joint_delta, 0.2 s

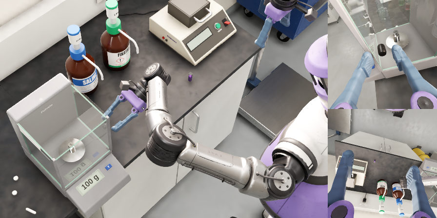R joints 162 0 -111 61 -18 111 -119, 309 11 510, 0 0 -100, 0 100 0, 100. L joints 113 34 -125 88 -121 116 128, 561 424 194, 7 93 -37, 100 -7 2, 37. Torso joints 217. Camera -91 896 1541, 36 -40 -85, -71 -70 3

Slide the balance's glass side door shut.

R500501500502500499500500 L520449472490556496527533
